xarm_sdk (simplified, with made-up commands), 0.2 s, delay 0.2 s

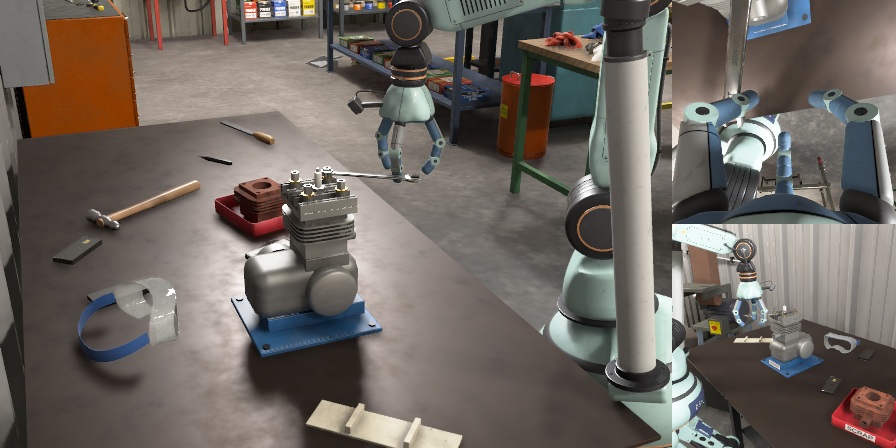R 301 17 251, 1 2 -100, -1 -100 -2, 64, tips 0 -40 147, 34 20 147, -34 20 147. Base. Camera -22 1242 711, 32 -86 -41, -94 -34 0
arm.set_servo_cartesian([301.4, 17.2, 250.6, -179.1, -0.4, -0.6])
arm.set_gripper_position(383)
arm.move_thumb(0.0, -40.3, 146.6)
arm.move_index(34.5, 20.1, 146.8)
arm.move_middle(-34.3, 20.2, 146.6)
base.move(0.0, 0.0, 0.0)

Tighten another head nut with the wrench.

arm.set_servo_cartesian([294.5, 36.9, 247.3, -180.0, -0.1, -5.4])
arm.set_gripper_position(473)
arm.move_thumb(0.0, -62.6, 146.7)
arm.move_index(33.9, 19.9, 146.8)
arm.move_middle(-33.8, 20.0, 146.5)
base.move(0.1, -0.2, 0.0)
